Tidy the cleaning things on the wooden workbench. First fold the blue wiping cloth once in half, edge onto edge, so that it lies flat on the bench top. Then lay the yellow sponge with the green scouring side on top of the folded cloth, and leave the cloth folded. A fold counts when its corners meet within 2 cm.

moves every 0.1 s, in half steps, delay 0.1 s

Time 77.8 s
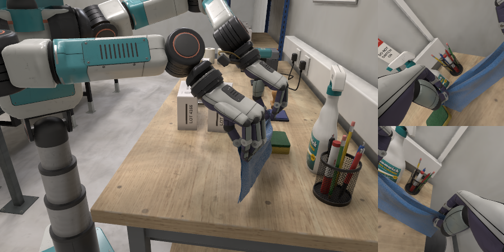C525 R525564367513599494588486455000t522542621i521557622m504555623r488556619l472557607e416521363 L548565413507600496411507545000t521457621i521442622m504445623r487444619l472443607e505493503

hold
hold
hold
hold
R495524503 L495514503
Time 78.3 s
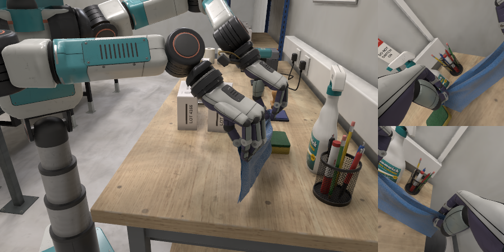C525 R525564367513599494588486455000t522542621i521557622m504555623r488556619l472557607e416521363 L548565413507600496411507545000t521457621i521442622m504445623r487444619l472443607e505493503

R489548508499500498500 L489530508499500498500
R478554514497500495500 L479534516498500496500
R469546522496500493500 L469528522497500495500
R463536527496500493500 L462524526496500493500
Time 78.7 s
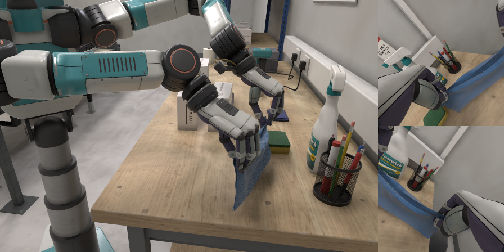C525 R522572368514599493588484455000t522542621i521557622m504555623r488556619l472557607e413526361 L546570414508600496411509545000t521457621i521442622m504445623r487444619l472443607e505497505

R463530527496500493500e474528478 L461524528496500493500
R462528526496500493500 L460528527497500495500
R461530524496500493500 L459532525497500495500
R460530522497500495500 L458536523
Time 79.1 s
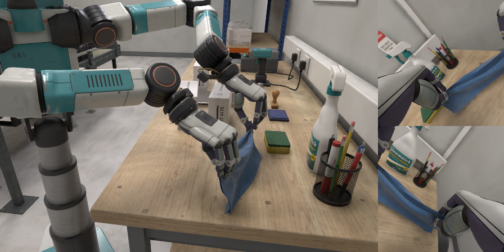C525 R515580374520597490587478456000t522542621i521557622m504555623r488556619l472557607e408531356 L538575420513599493412514545000t521457621i521442622m504445623r487444619l472443607e503508514

R461532521498500496500 L460536522
R461530521498500496500 L460536522
R461530521 L460538522e479558525
R462528518498500496500 L460538522499500498500e478550521
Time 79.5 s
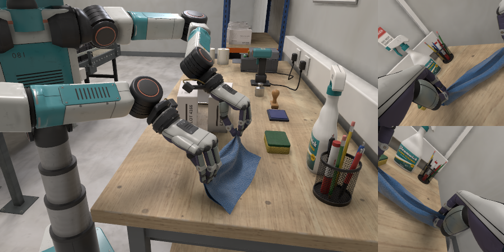C525 R506587378524596488586473456000t522542621i521557622m504555623r488556619l472557607e403536353 L529583424514599492412516545000t521457621i521442622m504445623r487444619l472443607e499523521

R463528520 L460536522e474550523
R463526520499500498500 L462534523
R468522520498500496500 L464532522
R471518518e491506496 L468528517
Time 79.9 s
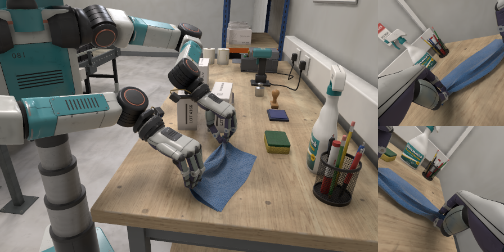C525 R498593383526596487585471457000t522542621i521557622m504555623r488556619l472557607e398541351 L521591429515599492412517545000t521457621i521442622m504445623r487444619l472443607e494534527

R475514513499500498500e499484494 L474522514
R485508506e504478495 L484510509
Re502492499
hold
